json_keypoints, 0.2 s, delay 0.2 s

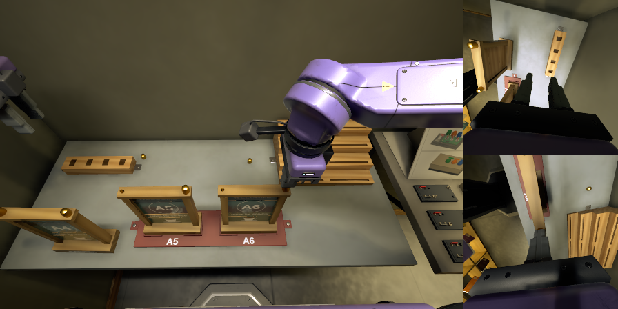R 340 -117 259, 0 0 -100, 100 -1 0, 0. L 471 428 302, 0 1 -100, 100 -1 0, 34. Head -1 54. Camera 123 -1 656, 58 -1 -81, -2 -100 0
{"right": {"points": [339.9, -117.2, 379.1, 330.0, -117.4, 259.1, 350.0, -117.5, 259.2]}, "left": {"points": [470.9, 427.7, 421.7, 498.2, 428.2, 301.8, 444.4, 428.5, 301.6]}, "head": [-0.016, 0.951]}

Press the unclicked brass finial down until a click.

{"right": {"points": [339.2, -117.5, 372.5, 329.2, -117.7, 252.5, 349.3, -117.8, 252.5]}, "left": {"points": [470.8, 427.5, 421.8, 498.1, 428.0, 301.9, 444.3, 428.3, 301.7]}}
